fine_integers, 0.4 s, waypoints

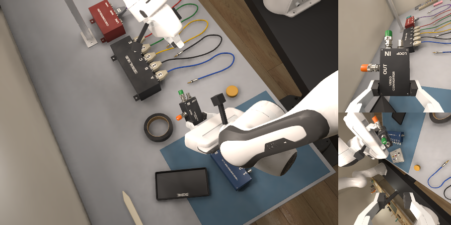R 566 -116 310, -34 66 -67, 15 -67 -73, 30. L 585 80 199, 51 -80 -32, -82 -34 -47, 48. Camera 689 446 1096, -4 -43 -90, -93 34 -12
56610,-11642,31003,-23030,-3529,3287,3028,58496,7955,19946,17033,-16138,16403,4774

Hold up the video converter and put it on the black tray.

56045,-12884,31636,-25117,-2766,170,3028,59483,12100,17318,21696,-12987,11350,3753
